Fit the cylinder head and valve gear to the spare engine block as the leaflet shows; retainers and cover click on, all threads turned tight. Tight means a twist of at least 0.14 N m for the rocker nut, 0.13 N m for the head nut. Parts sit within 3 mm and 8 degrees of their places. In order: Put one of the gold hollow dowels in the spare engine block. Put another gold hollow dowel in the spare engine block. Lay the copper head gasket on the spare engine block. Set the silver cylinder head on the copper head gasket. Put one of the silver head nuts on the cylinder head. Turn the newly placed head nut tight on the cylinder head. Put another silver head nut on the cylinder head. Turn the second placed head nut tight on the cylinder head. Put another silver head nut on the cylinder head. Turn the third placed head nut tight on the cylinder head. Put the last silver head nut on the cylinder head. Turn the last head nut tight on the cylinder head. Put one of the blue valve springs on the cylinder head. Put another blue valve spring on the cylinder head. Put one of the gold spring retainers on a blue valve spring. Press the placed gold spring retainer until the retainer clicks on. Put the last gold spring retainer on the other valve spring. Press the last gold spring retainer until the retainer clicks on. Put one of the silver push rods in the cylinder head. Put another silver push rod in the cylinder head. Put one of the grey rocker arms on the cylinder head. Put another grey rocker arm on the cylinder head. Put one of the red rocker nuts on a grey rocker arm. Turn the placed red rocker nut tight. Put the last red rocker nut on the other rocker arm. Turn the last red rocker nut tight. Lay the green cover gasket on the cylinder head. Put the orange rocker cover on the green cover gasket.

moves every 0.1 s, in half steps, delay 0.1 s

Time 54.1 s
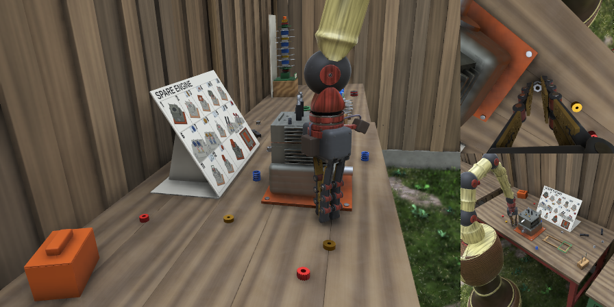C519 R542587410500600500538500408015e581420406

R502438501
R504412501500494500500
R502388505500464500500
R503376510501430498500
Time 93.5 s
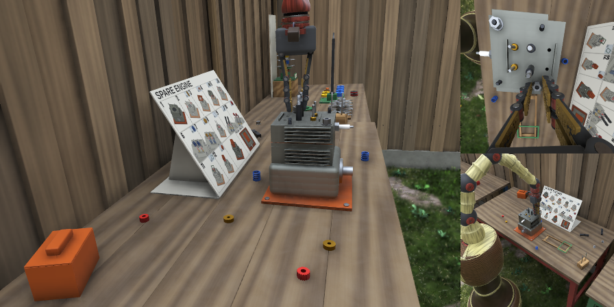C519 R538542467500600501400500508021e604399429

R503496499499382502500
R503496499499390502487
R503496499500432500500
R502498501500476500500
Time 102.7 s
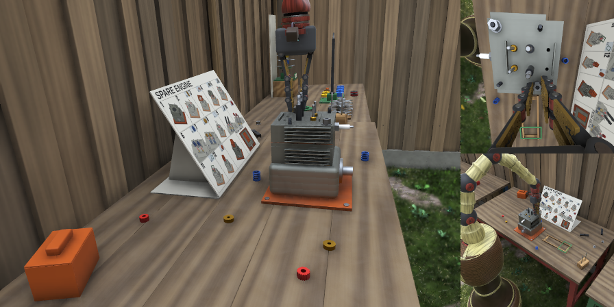C519 R539542467500600500406500533015e604400429

R502496501500616500500
R502496501500616500500
R502496501502618501500
R502496501502618501500
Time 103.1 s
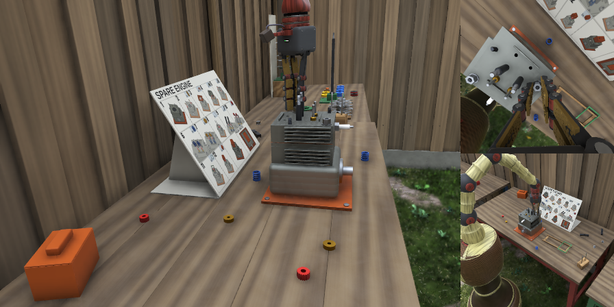C519 R538542467500600500465500594015e604400429

R502496501500608500510
R502496501500568500506
hold
R502496501503504499500
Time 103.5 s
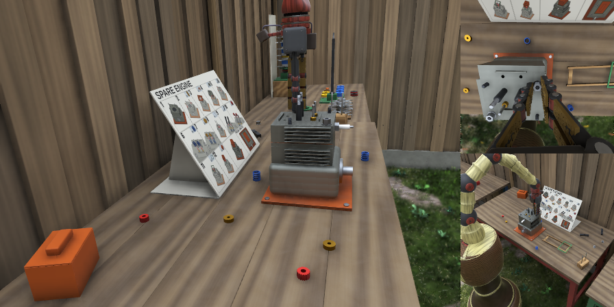C519 R538542467500600500527501596015e604400429

hold
R503498499500500500500
R503498499500492500500
R503498499500450500500
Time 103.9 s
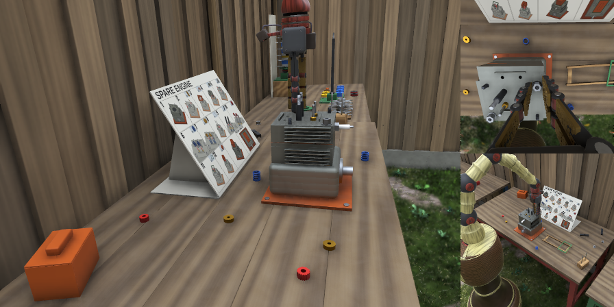C519 R538542467500600500527500596021e604400429

R503498499500408500500
R503496499498388499500
R503496499498384499500
R503496499499382502500
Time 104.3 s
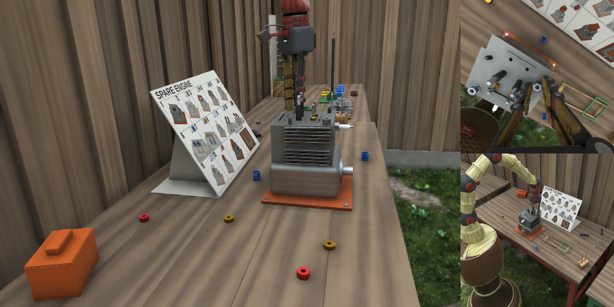C519 R538542467501600500461500592021e604400429

R503498499499382502500
R504496499500384500500
R503496499500384500500
R502496501500384500500
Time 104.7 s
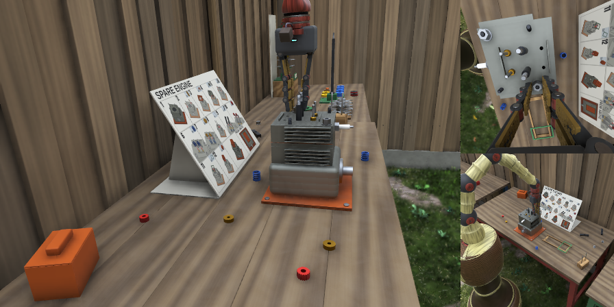C519 R539542467500600500402500519021e604399429

R502498501500384500500
R503498499498382499500
R503496499498390499487
R502496501500432500500
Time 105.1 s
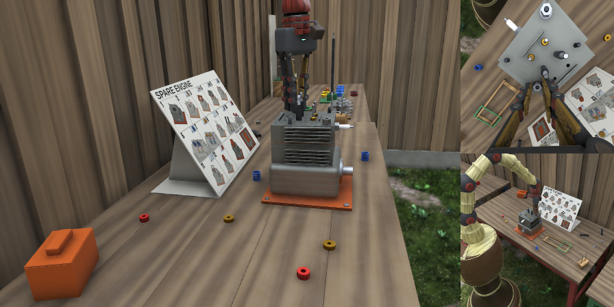C519 R539542467500600500421500438021e604400429

R502496501502476501500
R503498499500496500500
hold
hold
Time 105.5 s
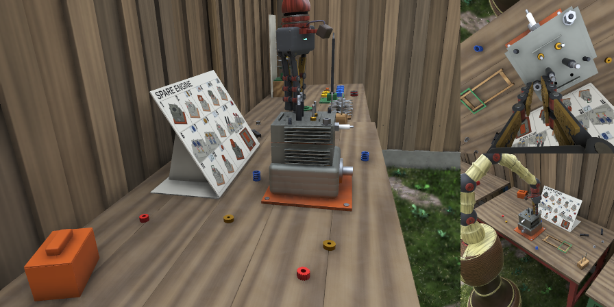C519 R539542467500600500429500430016e604400429

hold
hold
hold
hold
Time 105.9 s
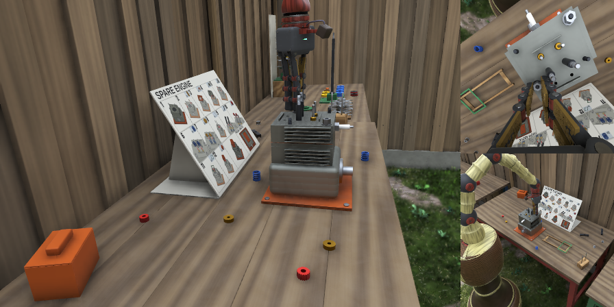C519 R539542467500600500428500430015e604400429

R503498499500548500500
R503498499500596500500
R503498499500616500500
R503498499500616500500
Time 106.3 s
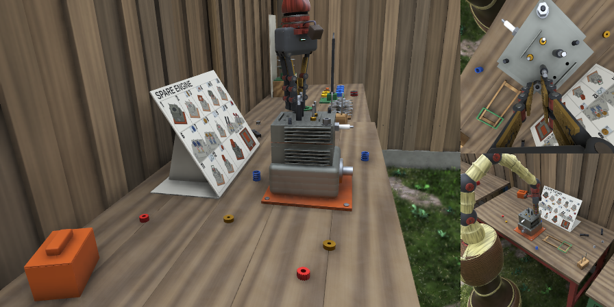C519 R539542467500600500405500469015e604400429

R503498499502616501500
R501498498502618501500
R501498498500618500500
R500498500500616500500
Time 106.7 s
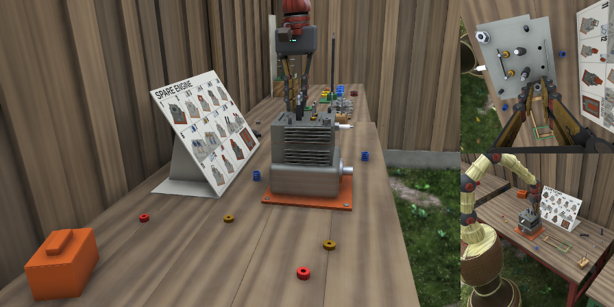C519 R539542467500600500421500562015e604400429

R500498500500616500500
R500498500500618500500
R500498500500618500500
R500498500500608500510
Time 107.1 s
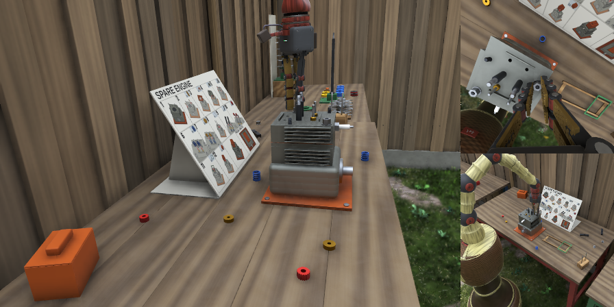C519 R539542467500600500486500599015e604400429

R502498501500568500506
R502498501502526501500
hold
hold
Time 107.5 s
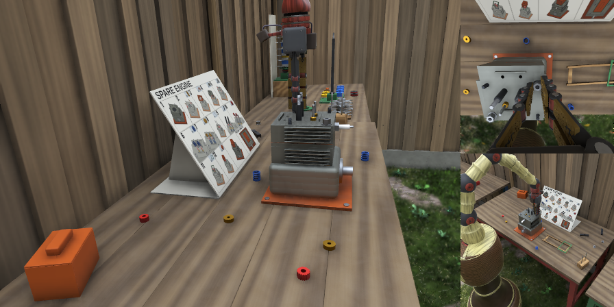C519 R538542467500600501528500596020e604400429

hold
R503496499500492500500
R503496499500450500500
R503496499498408499500
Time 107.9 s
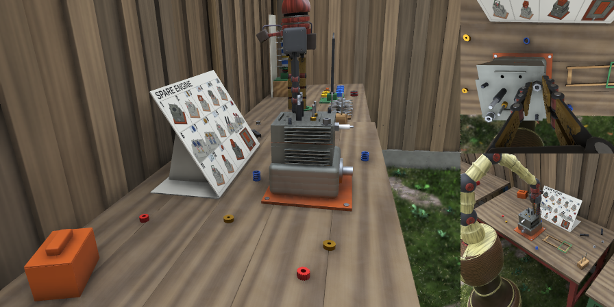C519 R538542467500600501512500599021e604400429

R503496499498388499500
R503496499500384500500
R503496499499382502500
R503496499500382500500
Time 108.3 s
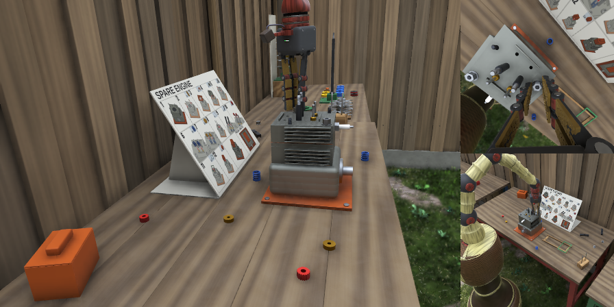C519 R538542467500600500442500581021e604400429

R502498501500384500500
R502498501500384500500
R502498501498384499500
R503496499498382499500
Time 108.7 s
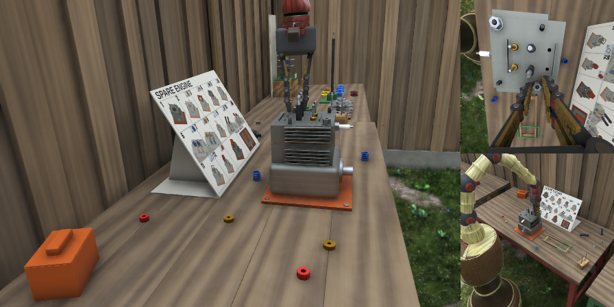C519 R539542467500600500400500508021e604400429

R503496499500382500500
R503496499499392502487
R503496499500432500500
R502496501500476500500
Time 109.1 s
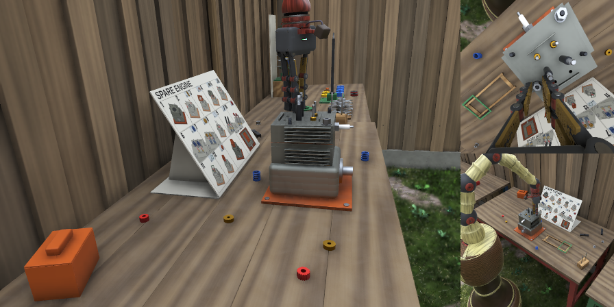C519 R539542467500600500427500431021e604400429

R502498501500496500500
hold
hold
hold
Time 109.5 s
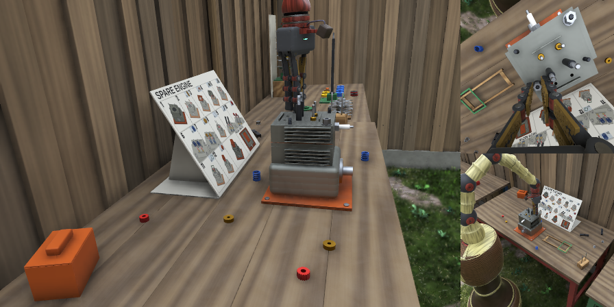C519 R539542467500600500429500430016e604400429

hold
R503498499500508500500
R503498499500548500500
R503498499500592500500
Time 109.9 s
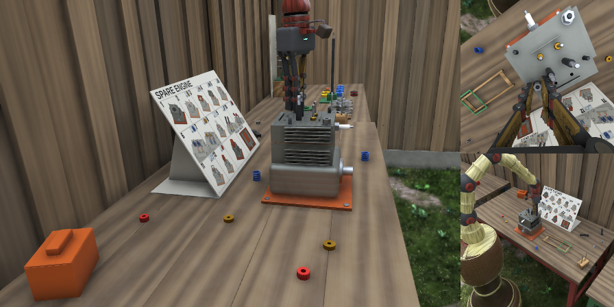C519 R539542467500600500424500435015e604400429

R501498498500614500500
R501498498500616500500
R501498498502616501500
R500498500502618501500
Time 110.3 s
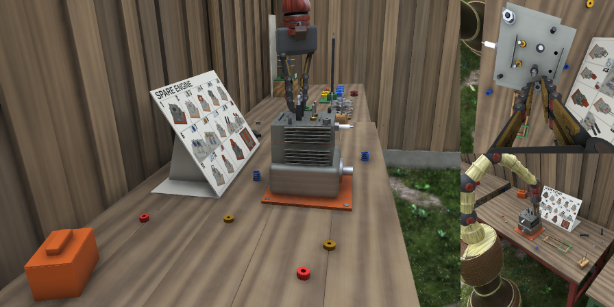C519 R539542467500600500401500512015e604400429

R500498500500618500500
R502498501500616500500
R502498501502616501500
R502498501502618501500
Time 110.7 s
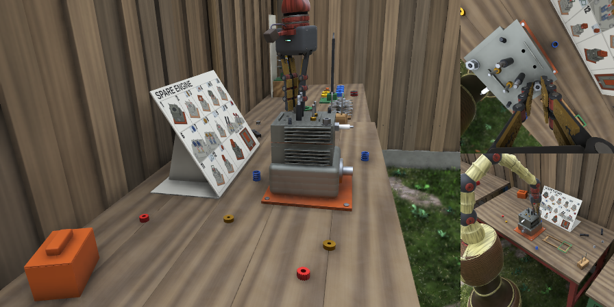C519 R539542467500600500445500584015e604400429

R502498501502618501500
R502498501502608501510
R502498501502568501506
hold
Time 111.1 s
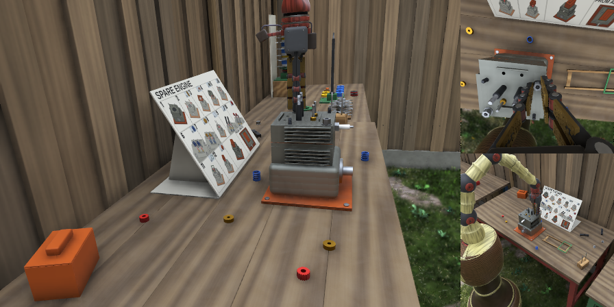C519 R538542467500600500523500597015e604400429

R502498501500504500500
hold
hold
R503496499502492501500
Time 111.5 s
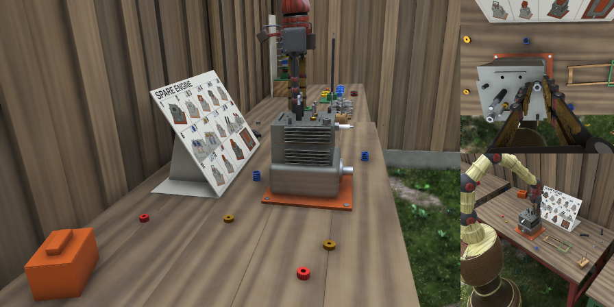C519 R538542467500600500527500596021e604400429

R503496499502452501500
R503496499500408500500
R503496499498386499500
R503496499500382500500
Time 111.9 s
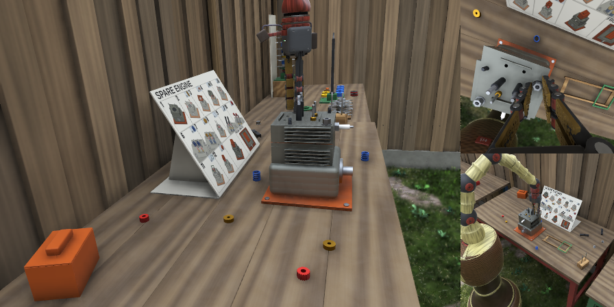C519 R538542467500600500471500596021e604400429

R503498499500384500500
R503498499500384500500
R502496501500382500500
R502496501500382500500
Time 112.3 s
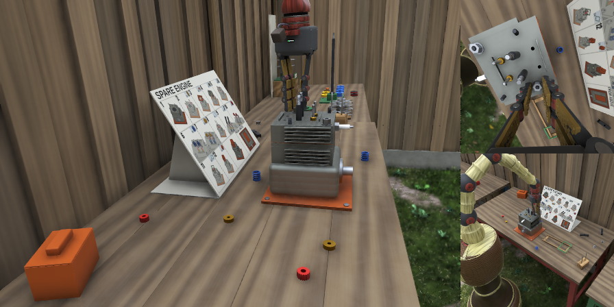C519 R538542467500600501413500549021e604400429

R503496499498384499500
R504496499498384499500
R502496501500384500500
R502498501500392500487
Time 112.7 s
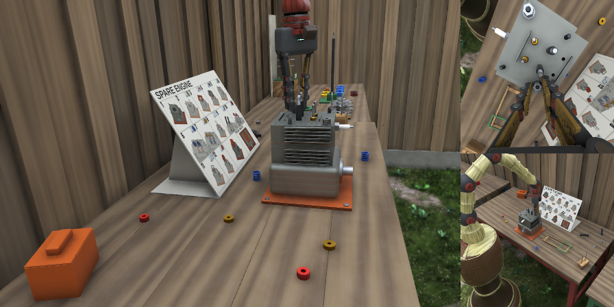C519 R539542467500600500406500465021e604400429

R503498499500432500500
R503498499500474500500
hold
hold
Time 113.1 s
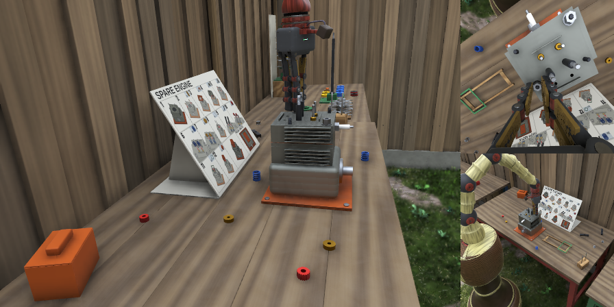C519 R539542467500600500429500430016e604400429

hold
hold
hold
hold
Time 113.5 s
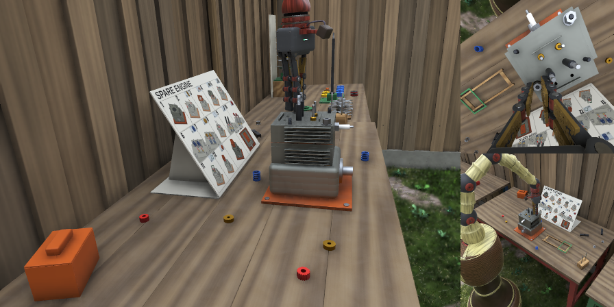C519 R539542467500600500429501430015e604400429

hold
R503496499500548500500
R503496499500598500500
R503496499500616500500
R502496501500616500500
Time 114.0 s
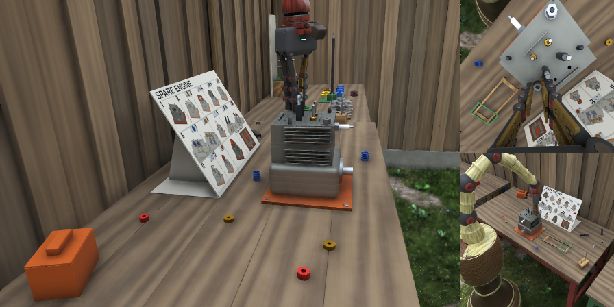C519 R539542467500600500409500459015e604400429

R502496501502616501500
R502496501502616501500
R500496500502618501500
R502496501500618500500
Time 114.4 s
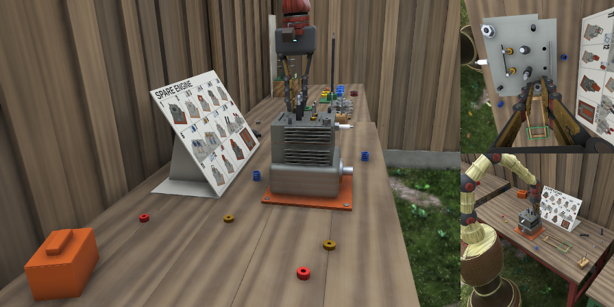C519 R539542467500600500410500543015e604400429

R502496501500616500500
R502496501502616501500
R502496501502618501500
R502496501502610501510
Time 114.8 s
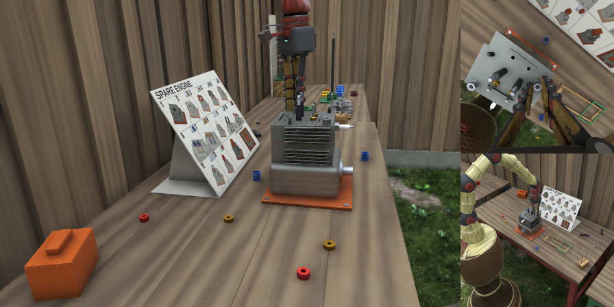C519 R538542467500600500486500599015e604400429

R502496501500568500506
R502496501500524500500
hold
hold
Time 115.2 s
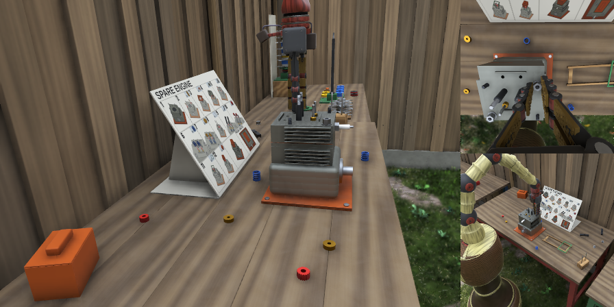C519 R538542467500600500527500596018e604400429

hold
R503498499500492500500
R503498499500454500500
R503496499500412500500
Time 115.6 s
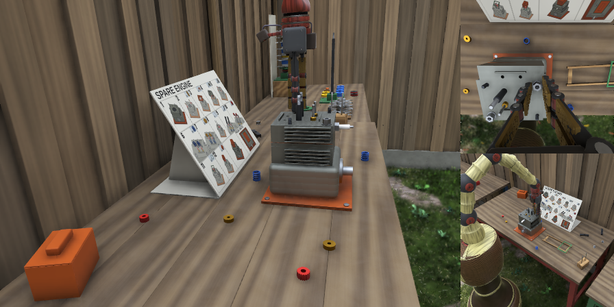C519 R538542467500600500521500598021e604400429

R503496499500392500500
R503496499500388500500
R503496499500388500500
R503496499500388500500
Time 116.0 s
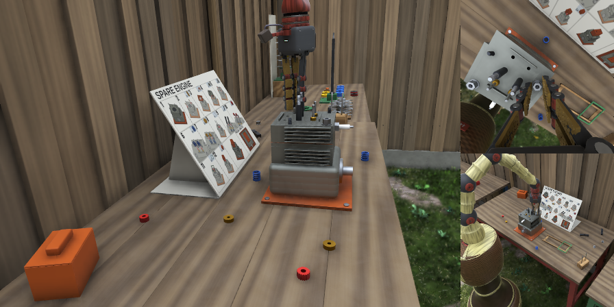C519 R539542467500600500454500589021e604400429

R502498501500388500500
R502498501498388499500
R502496501498388499500
R503496499499396502487
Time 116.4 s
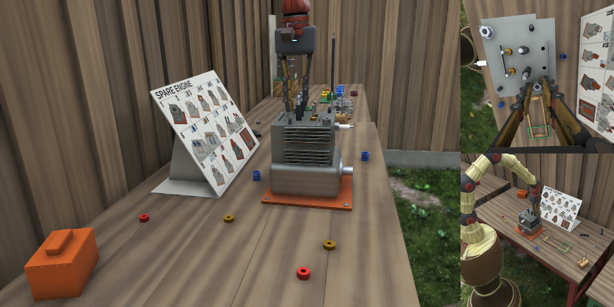C519 R539542467501600500401500515021e604400429

R503496499499434502500
R504496499500476500500
hold
hold
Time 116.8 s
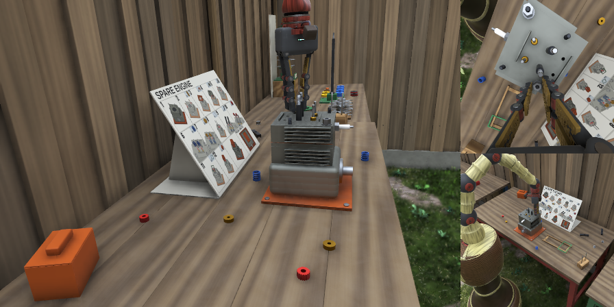C519 R539542467500600500403500475016e604400429

hold
hold
hold
R503498499500508500500
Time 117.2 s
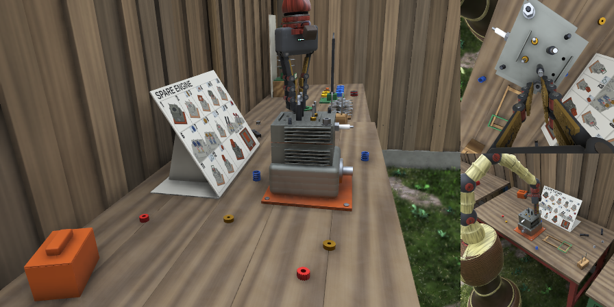C519 R539542467500600500403500475015e604400429

R501498498500546500500
R501498498500586500500
R501498498500604500500
R500498500500608500500
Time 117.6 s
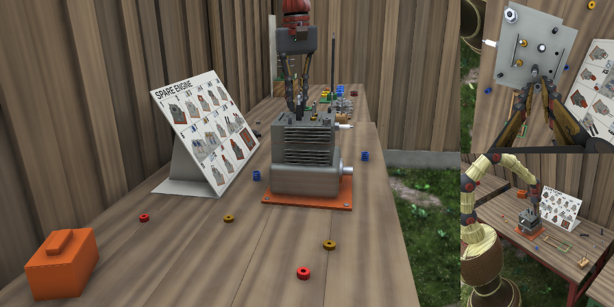C519 R539542467500600500402500518015e604400429

R500498500500610500500
R500498500502610501500
R500498500502608501500
R502498501500608500500
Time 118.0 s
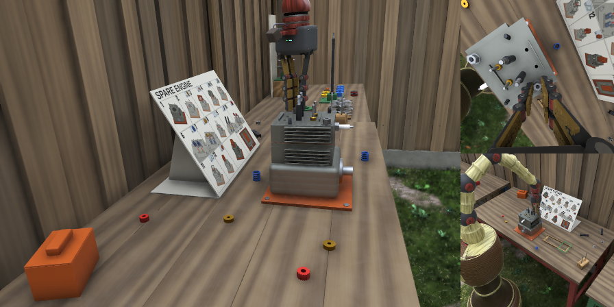C519 R539542467500600500437500578015e604400429

R502498501500610500500
R502498501502604501500
R502498501502566501500
hold
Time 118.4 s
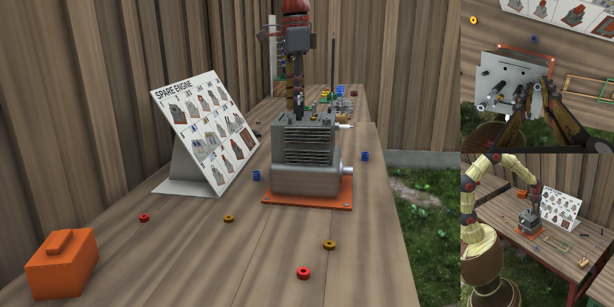C519 R538542467500600500511500599016e604400429

hold
hold
R502498501500500500510
R502498501500500500506
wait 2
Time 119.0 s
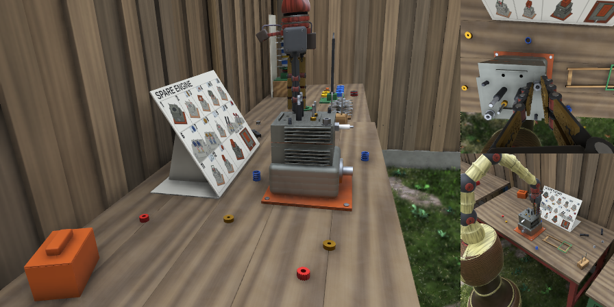C519 R538542467500600500522500598015e604400429

hold
hold
R503496499
hold
hold
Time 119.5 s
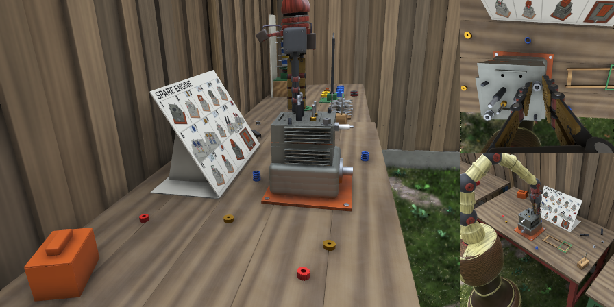C519 R538542467500600500522500598021e604400429

hold
R503488499
R503476499
R502458501
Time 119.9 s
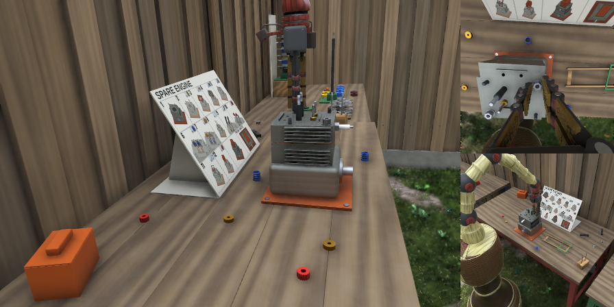C519 R538540467500600500522500598021e605399428

R502448501
R503454499
R503468499
hold
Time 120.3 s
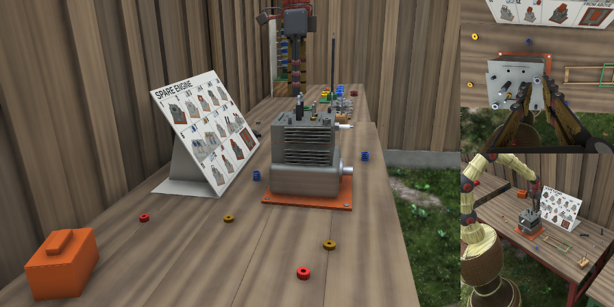C519 R539532467500600500522500598021e608396427

R500494500
R503498499
hold
hold
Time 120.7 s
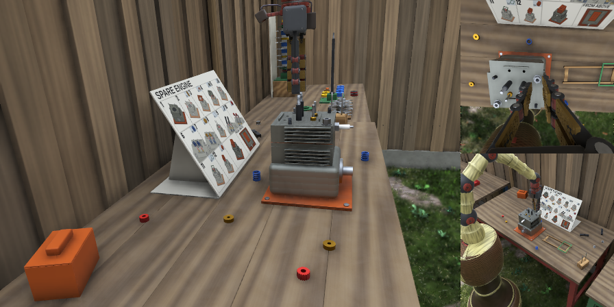C519 R538531467500600500522500598021e609395426

B501494500
B502485500
B504474500
B505463500
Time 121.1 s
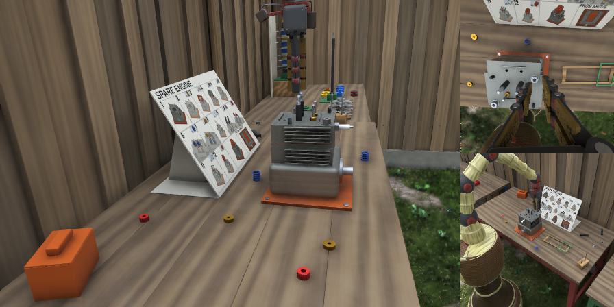C519 R539531470500600500522500598021e609395429

B506454500
B507447501
B508441501
B509436500
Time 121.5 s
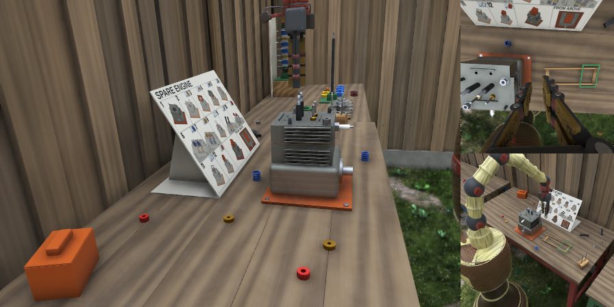C519 R543531492500600500522500598021e613395448

B509434500
B509434500
B509435500
B509439500
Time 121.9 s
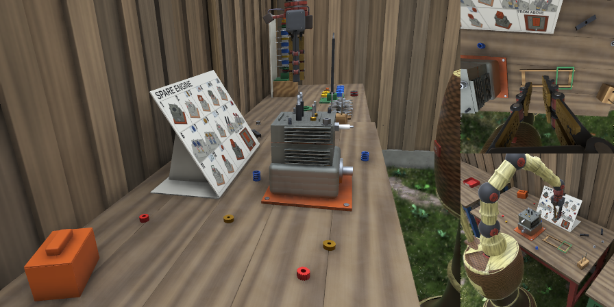C519 R548531520500600500521500598021e618395475

B508444500
B507451500
B505459501
B504469501
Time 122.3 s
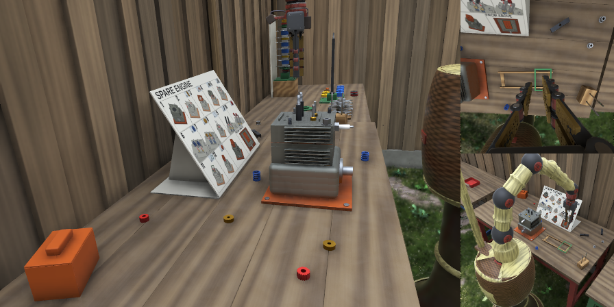C519 R552531543500600500521501598021e622395500

B503480500
B501491500
hold
hold
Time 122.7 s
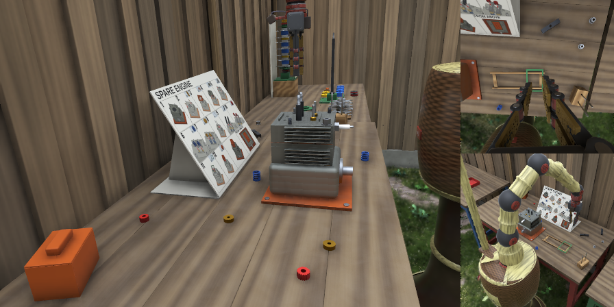C519 R554531550500600500521500598021e624395509

hold
hold
hold
hold
